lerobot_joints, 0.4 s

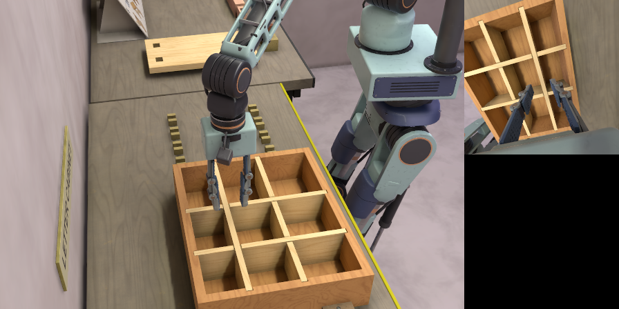R joints -42 56 14 64 -14 62 -43, 446 479 155, 0 -1 -100, 99 16 -1, 44. Torso joints 424. Base. Camera 462 1353 920, -2 -80 -60, -100 3 -1
{"j1.pos": -41.7, "j2.pos": 56.1, "j3.pos": 14.4, "j4.pos": 63.9, "j5.pos": -13.7, "j6.pos": 62.2, "j7.pos": -42.7, "grip.pos": 32, "t1.pos": 424.2, "forward.pos": 0.0, "left.pos": 0.0, "turn_left.pos": 0.0}

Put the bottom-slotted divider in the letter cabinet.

{"j1.pos": -41.5, "j2.pos": 53.0, "j3.pos": 15.0, "j4.pos": 61.7, "j5.pos": -13.1, "j6.pos": 67.6, "j7.pos": -43.2, "grip.pos": 32, "t1.pos": 424.1, "forward.pos": 0.0, "left.pos": 0.0, "turn_left.pos": 0.0}
